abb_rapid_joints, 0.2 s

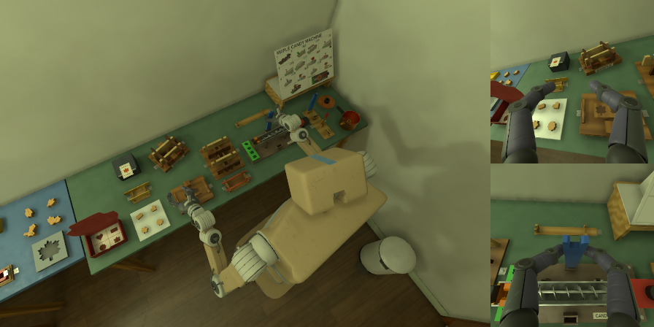R joints 22 10 -9 103 10 -75 99, 572 -328 180, 75 -14 -64, -17 -99 1, 23, tips 0 -18 145, 0 22 146. L joints -2 23 -6 133 7 -63 93, 481 340 240, 92 10 -37, -1 -96 -28, 51, tips 0 34 145, 0 -33 146. Torso joints 622. Base. Camera -12 334 1303, 35 -28 -89, -62 -78 1
T_ROB_R: MoveAbsJ [22.3,10.4,-8.7,102.7,10.2,-75.1,98.6], vmax, fine, tool0;
T_ROB_R: g_MoveTo 22.8;
T_ROB_R: Set_thumb [0.0,-17.5,145.1];
T_ROB_R: Set_index [0.0,21.9,145.9];
T_ROB_L: MoveAbsJ [-1.9,23.2,-5.7,132.5,6.6,-62.5,92.7], vmax, fine, tool0;
T_ROB_L: g_MoveTo 50.9;
T_ROB_L: Set_thumb [0.0,34.0,145.4];
T_ROB_L: Set_index [0.0,-33.5,146.4];
Set_torso [622.0];
Set_base [0.0,0.0,0.0];

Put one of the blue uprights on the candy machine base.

T_ROB_R: MoveAbsJ [22.1,9.7,-7.4,102.5,9.0,-74.7,97.9], vmax, fine, tool0;
T_ROB_R: g_MoveTo 8.2;
T_ROB_R: Set_thumb [0.0,12.3,128.4];
T_ROB_R: Set_index [0.0,-23.2,118.9];
T_ROB_L: g_MoveTo 51.1;
T_ROB_L: Set_index [0.0,-33.6,146.4];
Set_base [-0.1,0.1,0.0];
